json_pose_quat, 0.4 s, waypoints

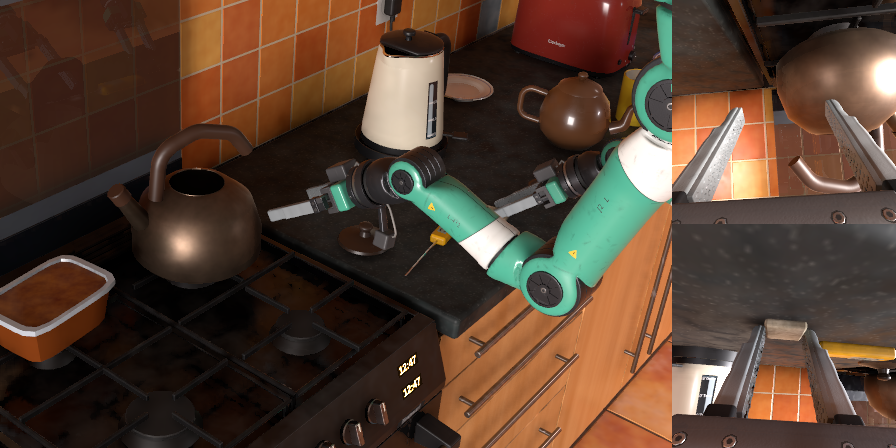R 380 -173 14, 75 17 -64, -22 97 0, 36. L 534 200 119, 84 0 -54, 0 100 0, 80. Base. Camera -316 1274 920, 50 -69 -52, -78 -62 7
{"right": {"position": [0.380, -0.173, 0.014], "rotation": [0.420, -0.101, 0.900, 0.049], "gripper": 0.036}, "left": {"position": [0.534, 0.200, 0.119], "rotation": [0.480, 0.000, 0.878, 0.000], "gripper": 0.080}, "base": [0.000, 0.000, 0.000]}

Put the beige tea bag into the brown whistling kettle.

{"right": {"position": [0.380, -0.173, 0.035], "rotation": [0.436, -0.101, 0.893, 0.050], "gripper": 0.034}}
